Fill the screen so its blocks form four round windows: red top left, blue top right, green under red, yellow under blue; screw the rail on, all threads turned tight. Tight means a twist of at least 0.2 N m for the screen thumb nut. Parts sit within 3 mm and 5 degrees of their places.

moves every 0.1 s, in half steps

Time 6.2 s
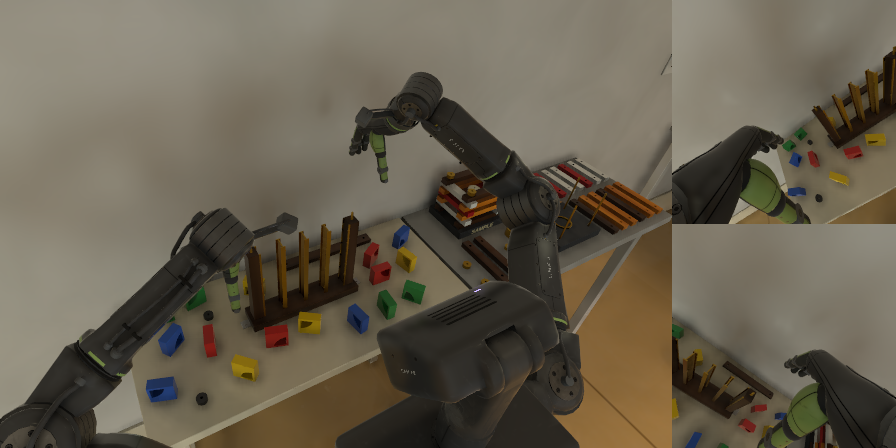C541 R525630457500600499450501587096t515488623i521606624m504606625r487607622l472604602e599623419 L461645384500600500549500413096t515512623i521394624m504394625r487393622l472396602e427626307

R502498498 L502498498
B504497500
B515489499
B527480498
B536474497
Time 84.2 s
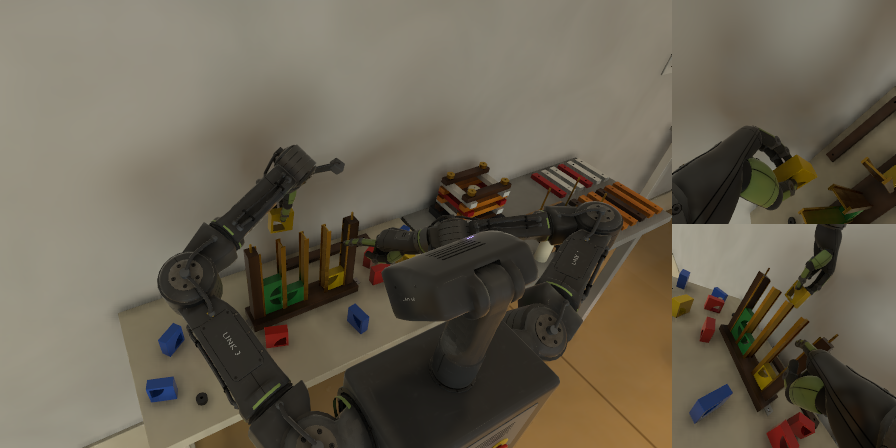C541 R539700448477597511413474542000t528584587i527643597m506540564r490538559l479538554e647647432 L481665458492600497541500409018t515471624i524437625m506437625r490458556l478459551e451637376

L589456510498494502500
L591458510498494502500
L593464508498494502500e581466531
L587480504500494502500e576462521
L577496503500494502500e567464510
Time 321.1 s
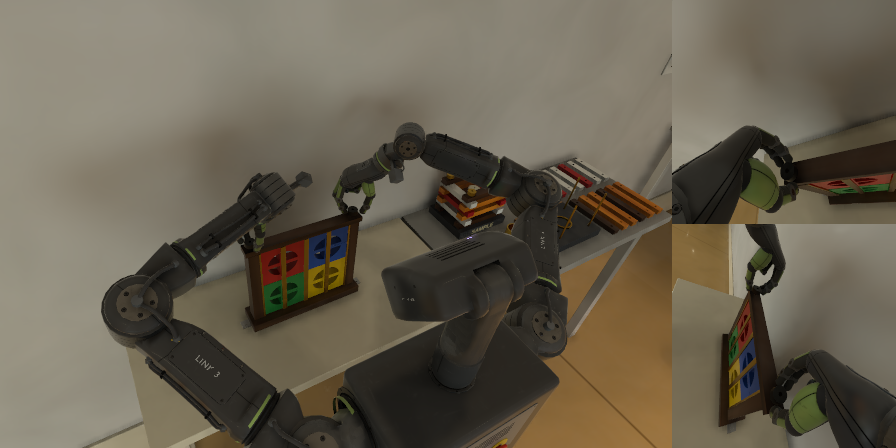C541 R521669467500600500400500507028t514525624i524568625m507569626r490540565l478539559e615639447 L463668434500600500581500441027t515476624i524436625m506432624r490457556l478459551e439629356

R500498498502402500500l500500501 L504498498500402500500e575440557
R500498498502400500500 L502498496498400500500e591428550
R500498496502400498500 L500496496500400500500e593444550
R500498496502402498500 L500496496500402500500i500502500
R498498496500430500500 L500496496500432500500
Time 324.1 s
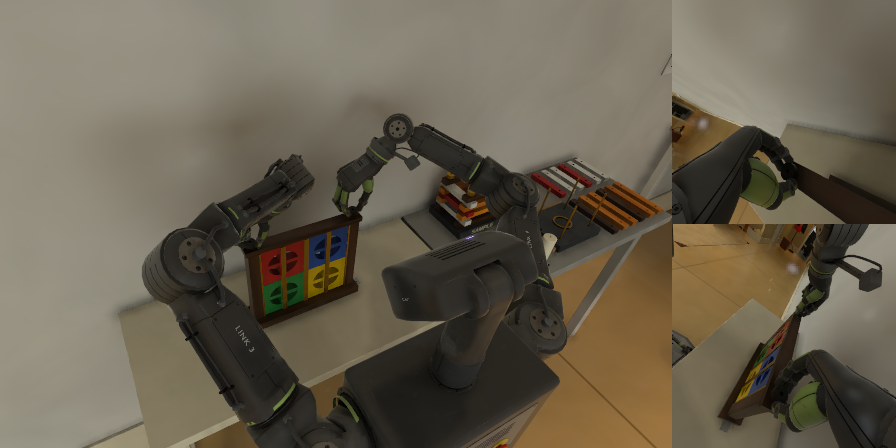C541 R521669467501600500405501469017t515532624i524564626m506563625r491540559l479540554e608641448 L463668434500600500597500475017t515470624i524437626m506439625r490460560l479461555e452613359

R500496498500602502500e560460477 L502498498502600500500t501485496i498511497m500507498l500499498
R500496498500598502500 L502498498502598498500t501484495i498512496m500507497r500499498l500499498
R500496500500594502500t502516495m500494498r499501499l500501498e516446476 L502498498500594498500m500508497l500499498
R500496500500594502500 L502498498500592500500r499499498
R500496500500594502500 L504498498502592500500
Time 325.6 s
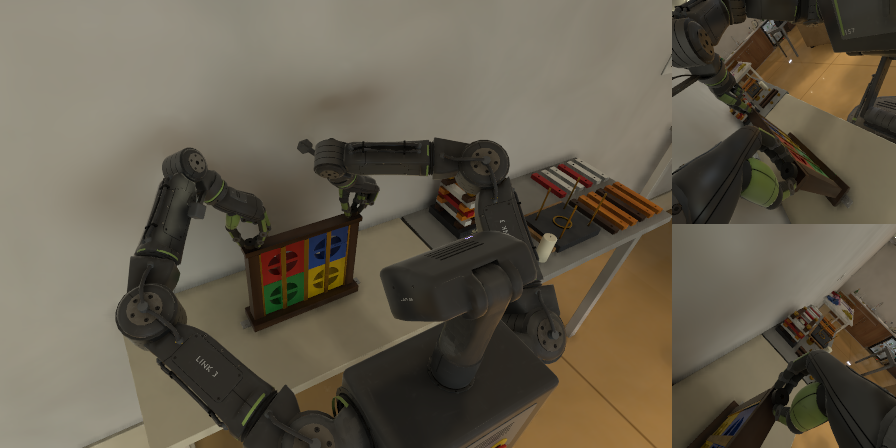C541 R520669467499600500578500563017t511529624i523561625m506562625r490542556l478541551e576614433 L463668434500600501401500488017t515469624i524437626m506438626r490457556l478458550e439644364

hold
R502498498500504500500
hold
hold
R502498500498498500500t506514496i499495498m500495498 L501498494496498500500t501488497i499508497m500506497
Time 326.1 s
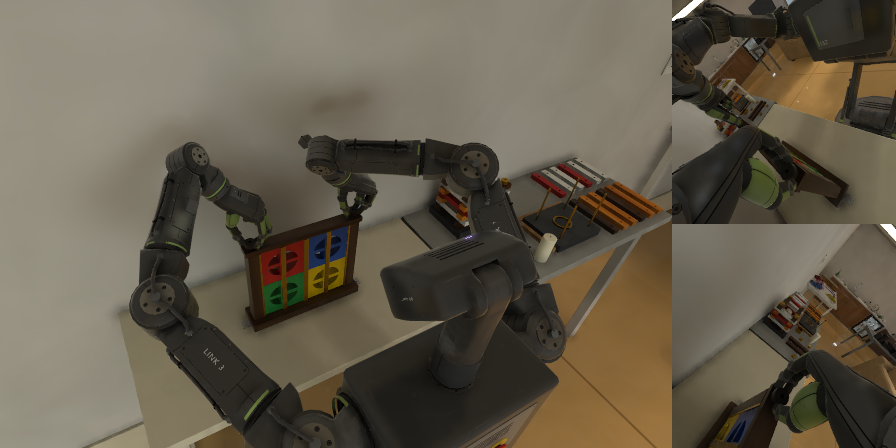C541 R520669466500600501584500555017t512530624i524562625m506562625r490543556l478541551e573615432 L463668434500600501400500498017t514470624i524438626m506439625r490457556l478458550e441644367

R502498500498492500500t502505499i500498499m500498499 L499498494496492500500t500496499i500503499m500502499
R502498500500482500500t500499500i500501500m500501500 L500498496498482500500t500501500i500499500m500499500
R500498500500468500500t500497500i500503500m500503500 L500498496498468500500t501503500i500497500m500497500e481496470
R500498498498438498500t500496500i500506500m500506500e545488504 L500498496498438500500t501505500i499495500m500496500
R502500496498412498500t502497500m500506500r500498503l500500503 L502500496498412500500
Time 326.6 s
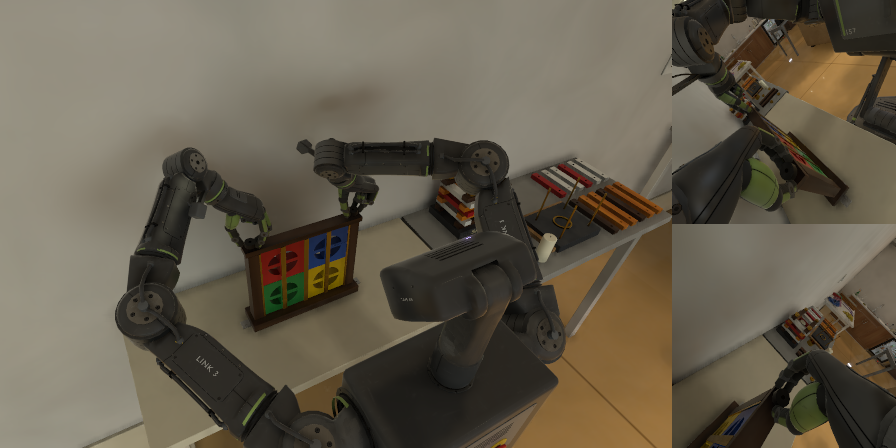C541 R520670467500600500565500576024t512526624i524565625m506565625r490543556l478541551e579613433 L463668434499600500404499471024t514473624i524434626m506434626r490457556l478458550e436643360

R502498496500402500500t503498500m501504500r500497504l500499503 L502498496498402498500t500501500
R504498498500402500500t502500500m501501500r500498506l501498506e590508518 L504498498500400498500
R504498498500404500500l500499504 L504498500500402498500
R502498498500406500500t501501500l500500503 L504498498500404498500i500499500m500498500r500501502l500501501e496460456
R502500500500406500500r500500502l500500502 L504498500500406500500i501500500l501503503
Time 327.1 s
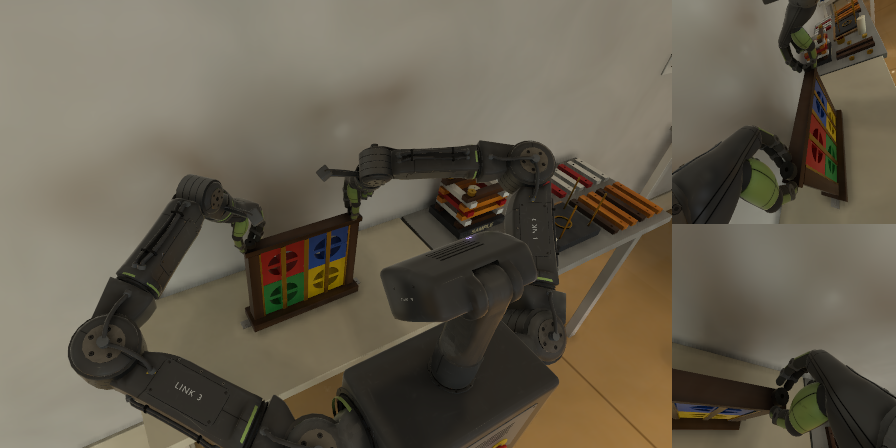C541 R520669466501600500478501598028t514525625i524568625m507569625r490540563l478540557e603616438 L463668434500600500466500406027t514474624i523431626m506433626r490457556l478458551e429637342

R504498500500406502500r500500502 L504496500500406500500t501500500r500503503l501502505
R504498500500406500500r500500502e560550515 L504498500500404500500r500501505e525448510
R502498500500406500500r500500502l500500501 L502498500500404500500r500501504
R500498498500408500500 L500498498500406500500r500500503l500500502
R500500500502410500500e501578530 L500498500500408500500r500500502e549454550
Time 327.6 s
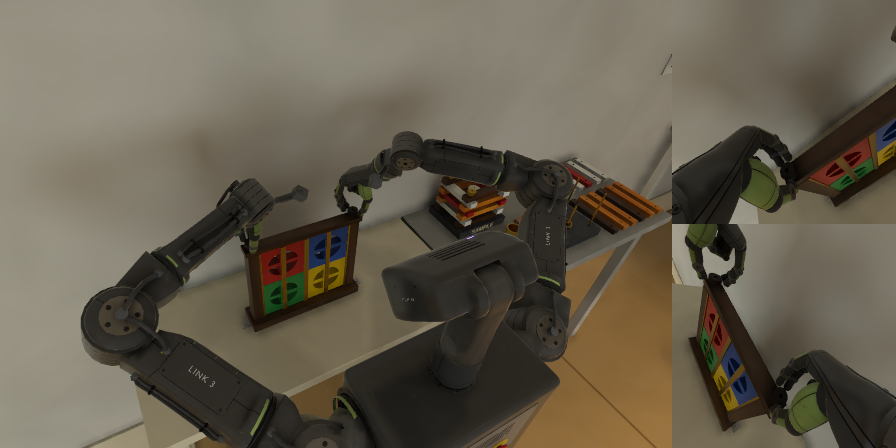C541 R520669466501600500410501544028t515525625i524568625m507569625r490540566l478540559e617630443 L463668434500600500552500415028t515474624i524431626m506431626r490460562l478461556e436624346

R502500500502408500500l501499501 L502498500500406498500r500500502l500500502
R504500500500404500500 L502496500498402500500r500500502
R500496498500400500500 L502498498498402500500r500500502l500500502e567474570
R500500498502400500500 L500498496500402500500r500500502
R500500496502400500500 L500498496500400500500r500500502e574484564
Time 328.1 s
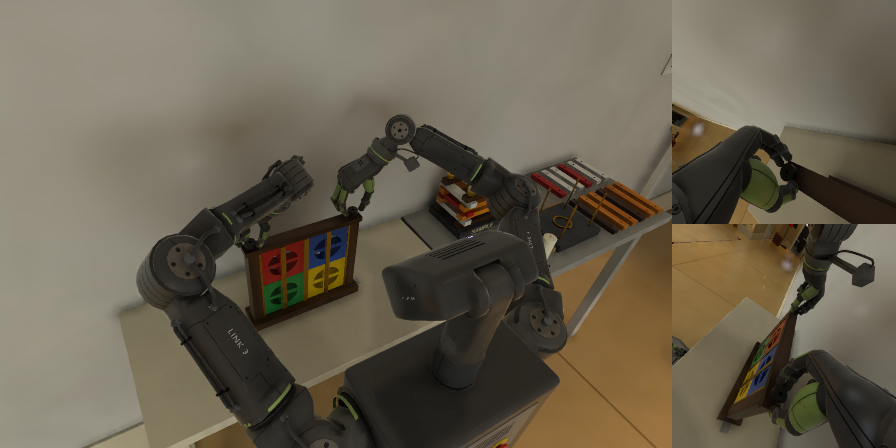C541 R521669467500600500410500456028t515525625i524568625m507569625r490540566l479539560e605643449 L463668434500600501599500489028t515474624i524431626m506431626r490460565l478461559e453615362

R498498496502400498500e396496499 L500500496498400500500l501500501
R498496496502424498500 L502496498500424500500
R500496496502464500500 L502500498500464500500
R502498496 L500498496
hold
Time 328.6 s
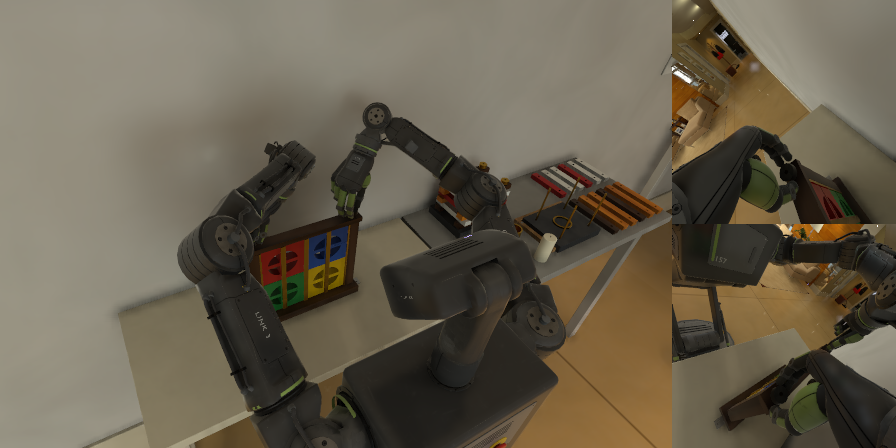C541 R520669467499600500446499416028t515525625i524568625m507569625r490540566l479539560e589643449 L463668434499600500590501543028t515474624i524431626m506431626r490460566l479461559e463616372

hold
hold
hold
L498500498
hold
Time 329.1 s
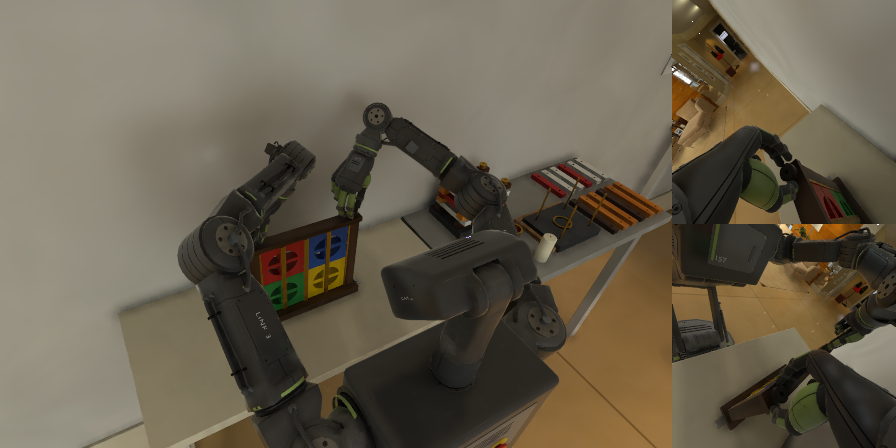C541 R521670467500600500446500416028t515525625i524568625m507569625r490540566l479539560e589643449 L463668434499600500591501542028t515474624i524431626m506431626r490460566l479461559e463616372

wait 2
R500498498t500506500i500496500m500495500 Lt500496501i500506500m500506500
R500498498500502500500 L500498498500502500500
Rm500495500 L500498498500504500500t500496500i500507499m500506499
R500498498500504500500t500500499i500501500m500499500 L500498498500504500500t500499500i500507500m500506500
Rt500506498i499498499m500497498r500500499l500500499 L500498498500504500500t500498499i499502499m500501499
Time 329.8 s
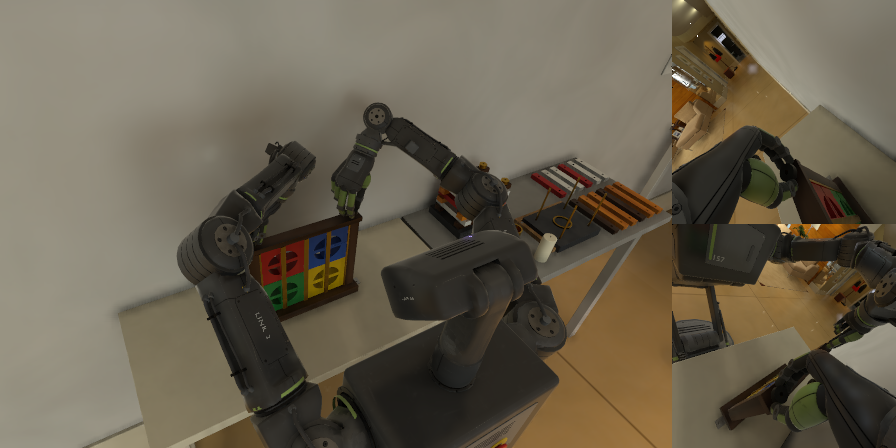C541 R521669467500600500444500417021t515529625i524565625m507565626r490540566l479539560e589643449 L463668434499600500592501540020t515472625i524438626m506437626r490460566l479461559e463616372

R500498498500504500500t501513496i499494498m499494497r500500497l500500497 L500498498500504500500t501491498i499503499m500503499r500500499l500500499
R500498498500506500500t502517495i499492498m499492497l501500497 L502500498502506500500t501483496i498505498m500506497r500500497l500500497
R500498496500512500500r500500497 L502498496502512500500t502480494i499508497m500508496
R500496496500532500500m500492497r500500497l501501497 L500498496500532500500m500509496r500500497e488490481
R500496498500556500500e558496501 L500498496500554500500t501482494i499510497r500500497l501499498
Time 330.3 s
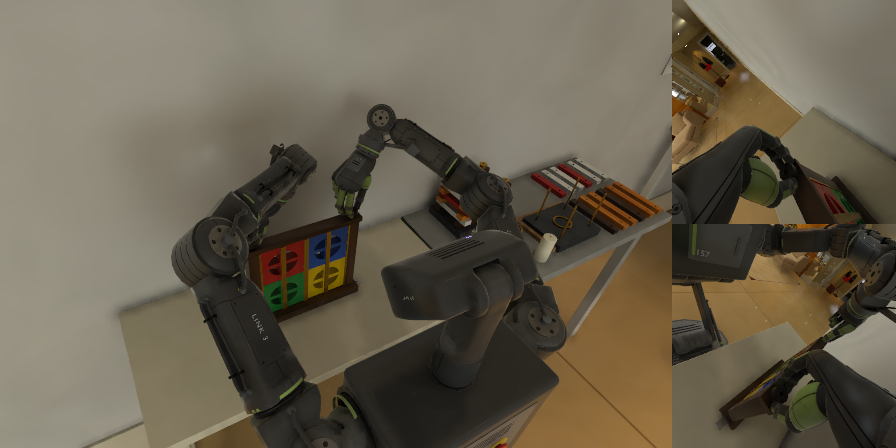C541 R521670467500600499433500426018t515531624i524564625m506564625r490540562l479539556e594643450 L463668434500600500596500527017t516470625i524439625m506437625r490460563l479461557e461614369

R500496496502580500500t501515495r500500497l500500498 L500496496500578500500i498509497l501499498
R500496496500596500500r500500497l500500498 L498498498500598498500r500500497l501499498
R500496498500602502500e579478485 L498498498502604498500r500500497l500500498e433508430
R498496498500602502500e564458476 L500498496502602500500
R498496496498598502500r499501498l500501498 L500498496502598500500r500499497l500500498
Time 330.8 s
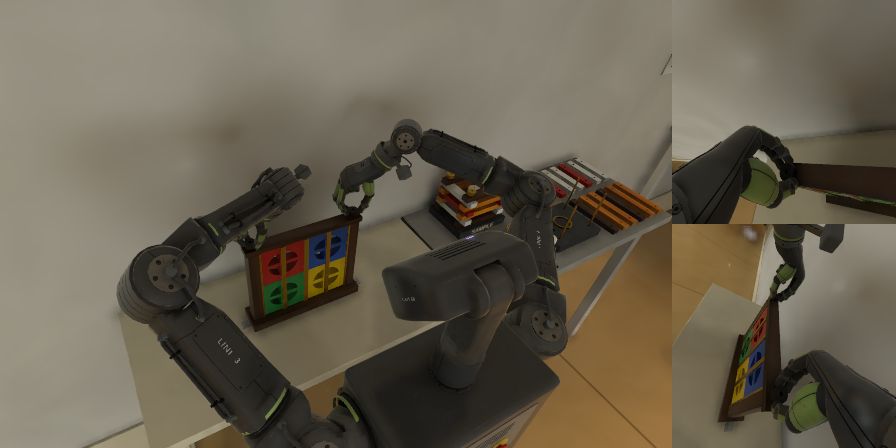C541 R521670467501600500400501504018t515531624i524564625m506564625r491540558l479540553e615637446 L463668434500600500582500443017t516470624i524438625m506437625r490460559l479460553e445615352

R498496496498594502500e520452478 L498498498500594500500
R498496498500594502500 L498498498500592500500
R498496498500594502500 L500498498502592498500t499482494r499499499l500499499
R498496498498592502500t502516495r500502499l500501499e458446484 L498498498502592498500e465550471
R498496500498594500500 L498496498500592500500
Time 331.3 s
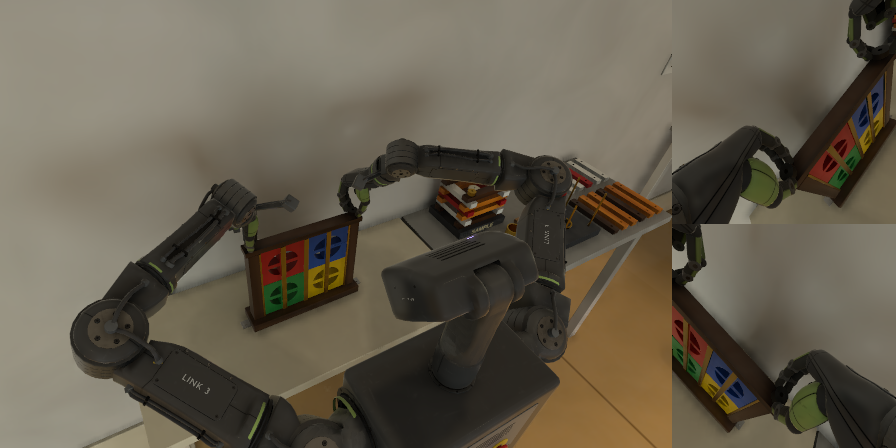C541 R521670466500600499439500579018t514530624i524563625m506564625r490541557l478541551e613624441 L463668434500600500507500400017t516469624i524438625m506437625r490458557l478459552e432628340

R498498500500594500500 L498496498500592500500r500499499l500499499
R498498500500596500500e416458481 L498498498500594500500
R500496502500598498500 L498498498500596500500
R500498502498602498500e399468475 L498498498500600498500
R500498502498606500500t504517495 L498498498500604498500
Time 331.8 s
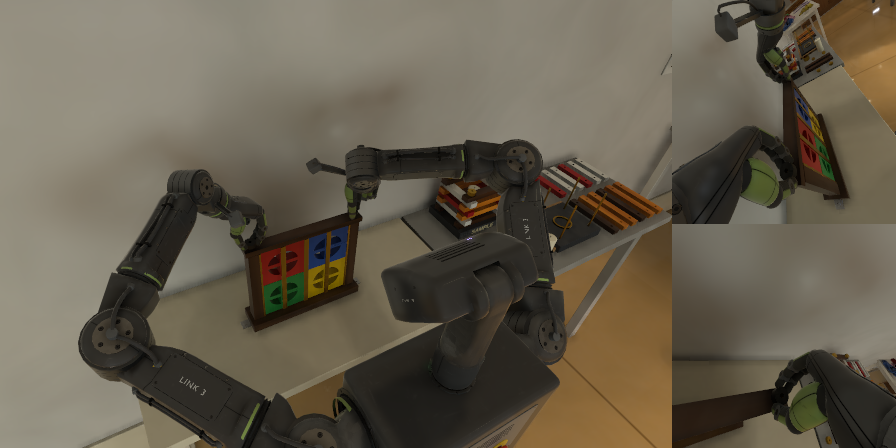C541 R521670466499600500526501597018t513530624i524562624m506563625r490543556l478541551e591613436 L463668434500600500426500433017t516469624i524437625m506436625r490457556l478458551e431640349

R500496502500608498500e398498477 L500498498500606500500t499484495m499510496
R502498502500606498500 L502498500498604500500
R502498500500572500500 L502498498498572500500
R502496500498530500500t506518495i499497499m500494498 L502498498498530500500
hold
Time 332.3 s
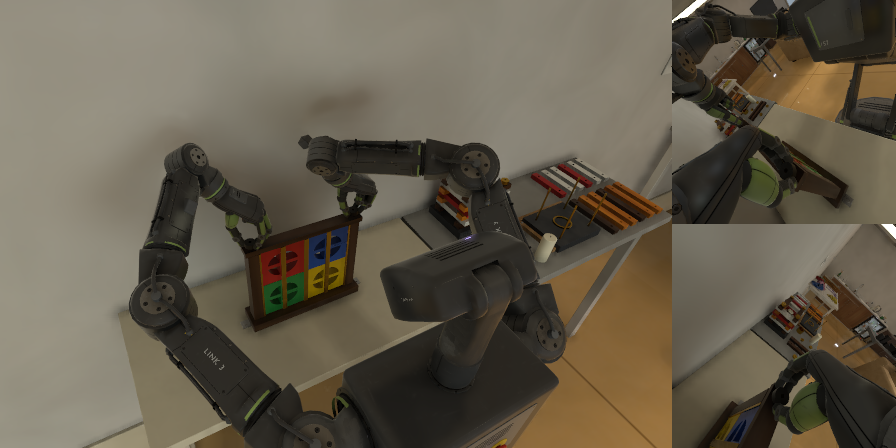C541 R520670466499600501583500555018t513530624i524562624m506563625r490543556l478541551e573615433 L463668434501600501400501498017t516468624i524437625m505436625r490457556l478458551e441643367

hold
R500498500500496498500t505515496m499494498 L502498498498496502500t499487496i499509497m500509496
R500498500500492498500t502506499i500498500m500497499 L502498498498492502500t500495499i499504499m500504499
R502498500498482500500t500499500i500501500m500501500 L500498498498482500500t500501500i500499500m500499500
R502498500498468500500t499497500i500502500m501503500 L500498498498466500500t500503500i500497500m500497500
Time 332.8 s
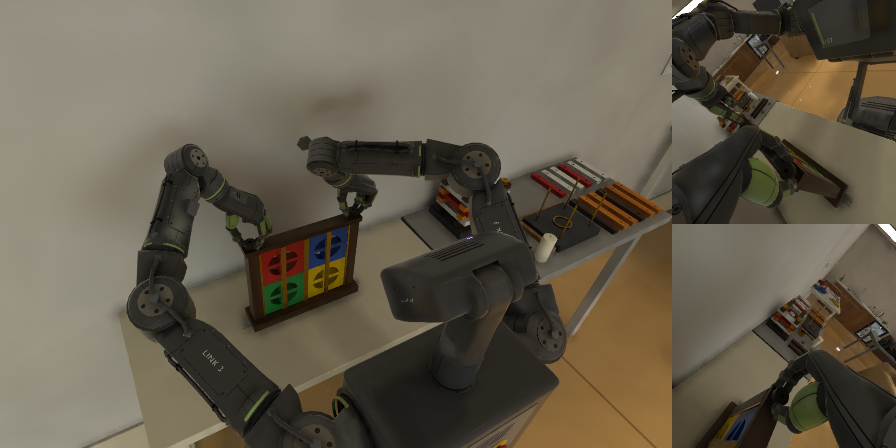C541 R520669466500600501579499561020t514529624i523563625m506564625r490543556l478541551e575614433 L463668434501600501400501492018t515469624i524436626m505435626r490457556l478458551e439643365

R502500500498440500500t499497500i500503500m500504500e547486506 L500498498498438500500t501505500i500495500m500496500e465494445
R502500496498414498500i500502500 L502498498498414500500m500497500
R503496494500402500500 L504498496498402500500
R504496496500402500500t501500500r500499502l500499501e590510518 L506498495498400500500t500501500e475474428
R504498498500404500500i500502501r500499504l500499503 L506496499500402500500r500501502l500501501
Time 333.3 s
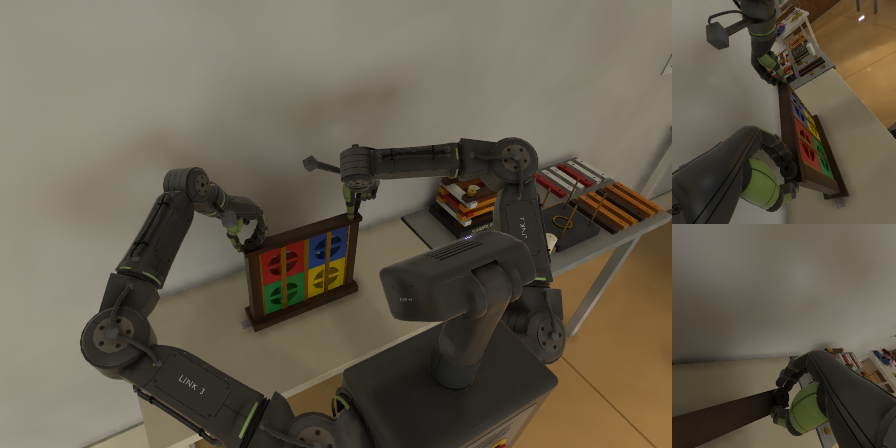C541 R520669466500600500515500599026t513526624i523565625m506568625r490542556l478541551e594613436 L462668434500600500435500424028t516474624i525431626m505431626r490457556l478458551e430640347

R502500498500404500500l501498506 L504498500500404500500
R502500500500406500500t501500500m500501500r500499506e578540519 L504498500500406498500l500501502e508452473
R502498500500406500500i500501500 L504498500500406498500i499500500r500502503l501502503
R502498498500406500500r500499505l500500502 L504496500500406500500m501500500r500501506l501502505
R502500500500406500500r500500502l500500502 L502498500500404500500l500500504
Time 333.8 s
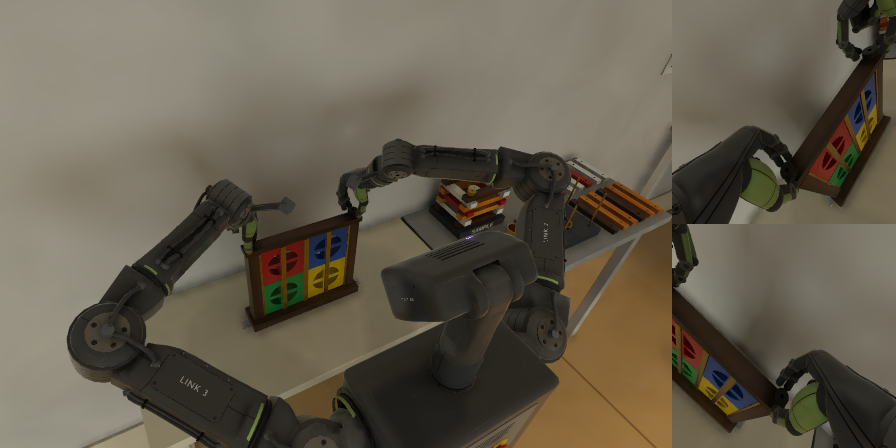C541 R520669466501600500431501572027t514526624i523568625m506569625r490540564l479539557e614625441 L463668434500600500518500402028t516474624i524431626m506431626r490460560l478460555e433627341

R502498502500408500500r500500502 L502498500500406500500r500500504l500500503e546446540
R502498502500410500500l500500502e501572528 L502498500500408500500
R502498500502408500500 L500496498498406500500r500500502l501500502
R502500500502404500500 L500498498498402500500r500500502
R500498498502402500500 L502498498500400500500e567478570
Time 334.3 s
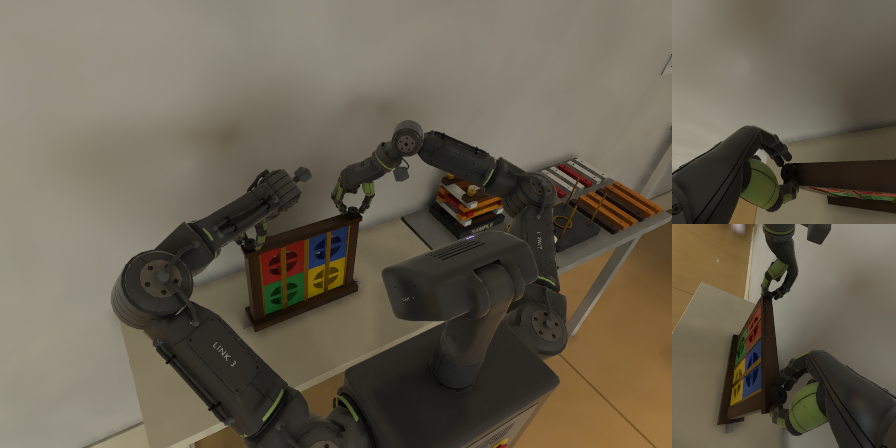C541 R521669467500600500400500492027t514526624i523568625m506569625r490540566l478539559e613641447 L463668434500600500589500454028t516474624i524431626m506431626r490460565l479460558e447615355

R500500496500400500500 L500498498500400500500l500501501
R500498496502400498500 L500498498500402500500
R498498498502400498500e396496499 L500500498498402498500t499500500e558514569
R498498496502422500500 L502500496498424498500
R500498496502464500500 L502498496500464500500
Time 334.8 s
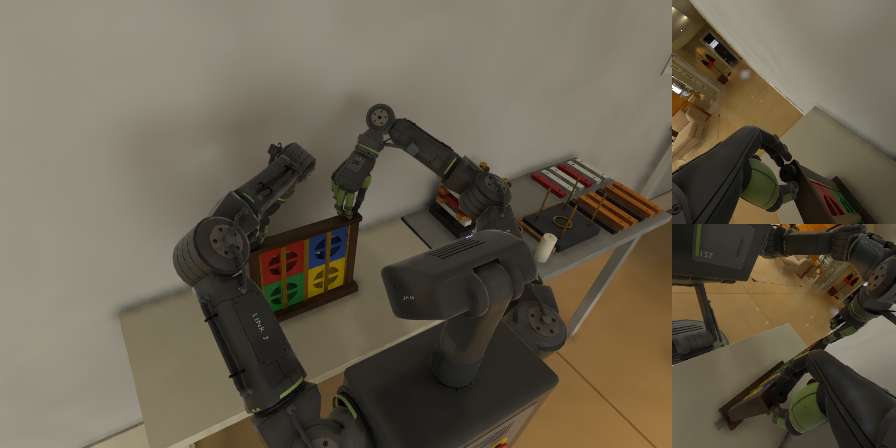C541 R520670467499600499443499418027t514526624i523568625m506569625r490540566l478539560e590643449 L463668434500600500592500539028t515474624i524431626m506431626r490460566l478461559e462616372

R502498496
hold
hold
R500498498500500500500
Rt501505500i500495500m500495500 Lt500495500i500506500m500506500
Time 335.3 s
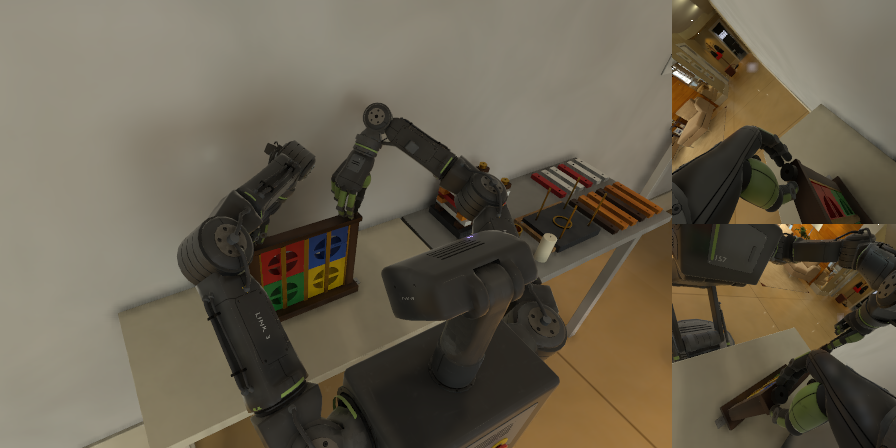C541 R521669467500600500446500416027t514526624i523568625m506569625r490540566l478539560e589643449 L463668434500600500591500542028t515474624i524431626m506431626r490460566l478461559e463616372

hold
R500498496500502498500t500505500i500495500m500495500 L500498496500502500500t500495500i500506500m500506500
R500498498500504498500t500504500i500500499m500495500 L500498496500504500500t500501500i500506500m500506500
R500498498502504500500t500499500m500495500 L500498498500504500500i500501499m500507499
R500498498502504502500t501506498i500495499m500498499 L500498498500504500500t500494499i500503499m500503499
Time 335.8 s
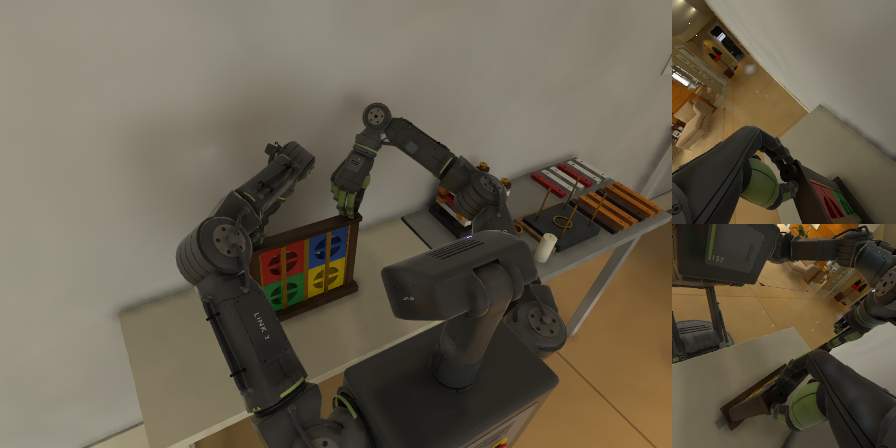C541 R520669466500600500444500417020t515529625i524566625m506563626r490540566l478539560e589643449 L463668434500600500592500540020t515474625i524438626m506439626r490460566l478461559e462616372

R502498498500504500500t501513496i499492498m500496497r500500497l501500497 L502498498500504500500t501485496i499505498m500504497r500500498l501499498
R502500498500506500500t501511497i499494499m500497498 L502498498502506500500t502481495i499507498m499505497r500500497
R502498498500510500500t501511497i499494499m500496498r500500497 L500498498502512500500t501486496i499506498l501499497
R502498498500530500500t501512497i499493498r500500497l501501498 L500498498500532500500i499507498r500500497
R500498498500556500500t502512497m499495498l501501498e560496501 L500498498500554500500r500500497l500500498
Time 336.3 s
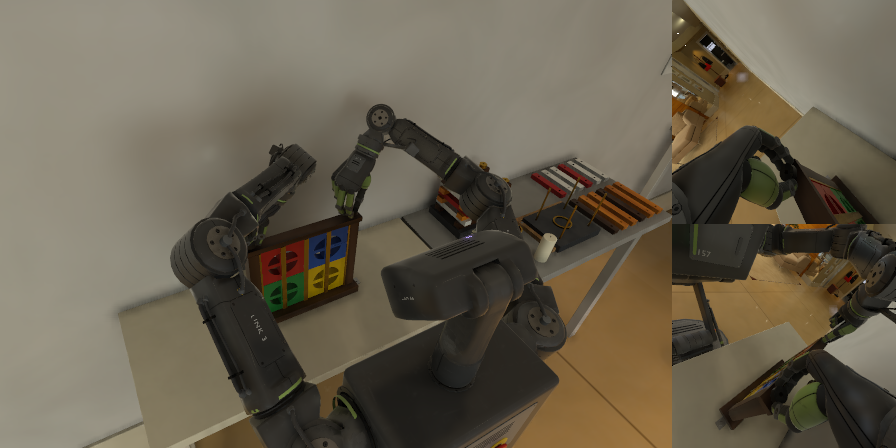C541 R520670467500600500434500425018t514531624i524564625m507563625r490540562l479539556e594643450 L463668434500600500596500527018t515471624i524438625m506439626r490460563l479460556e460615369

R500498498500580500500r500500497l500500498 L500498498502578500500t501486496r500500497l500500498
R500498498500598502500t503514496i499492498m499494498r500500497l500500498 L500498498502598500500e444494435
R500498496500604502500t503516495i498491498m500493497l500500498 L500498498500604500500r500500497l500499498
R500496496500602502500r500501497l500501498e562464478 L500498496500602500500
R498498496498598502500l500501498e542448474 L500498496502598500500t501486496i498508497r500499497l500499498
